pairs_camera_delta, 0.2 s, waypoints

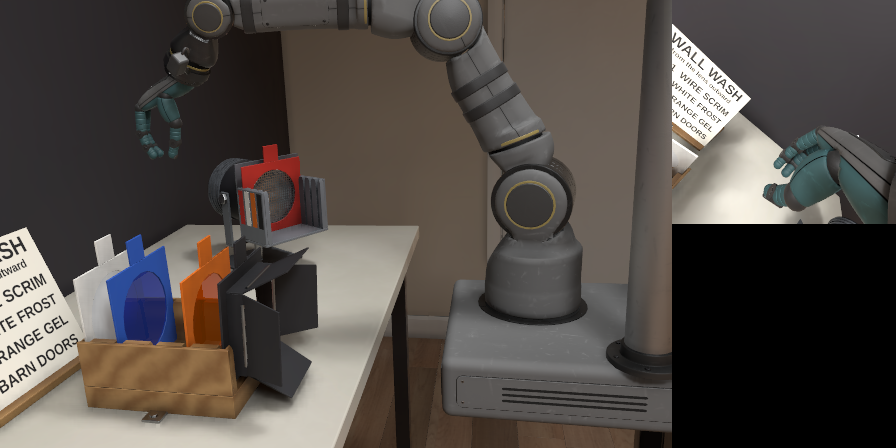R -255 -108 927, 7 96 28, -91 -5 40, 19, tips 13 23 105, 18 55 106, 3 56 106. Base. Camera 413, -6 -96 -26

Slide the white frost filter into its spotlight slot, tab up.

position x=-26 y=+20 z=-60 rotation rx=-1.0 ry=-4.8 rz=-1.1 grip=-1 thumb thumb_x=+0 thumb_y=+0 thumb_z=+0 index index_x=+0 index_y=+0 index_z=+0 middle middle_x=+0 middle_y=+0 middle_z=+0 | base forward=+0 left=+0 turn_left=+0.0
